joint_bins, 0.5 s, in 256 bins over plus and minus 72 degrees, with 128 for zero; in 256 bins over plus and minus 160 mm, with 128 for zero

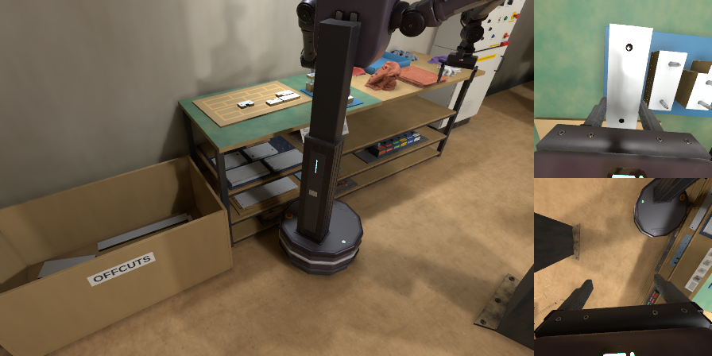R joints 15 119 -31 131 -61 13 123, 301 -413 1137, 0 0 -100, 0 100 0, 110. L joints 24 9 11 70 35 -97 107, 540 395 955, 0 0 -100, -42 -91 0, 54. Torso joints 911. Base. Camera -1300 -498 1635, 65 46 -61, 57 -82 0

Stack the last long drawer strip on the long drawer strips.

128 128 128 128 128 128 128 255 129 125 131 122 127 135 127 103 128 128 128 128
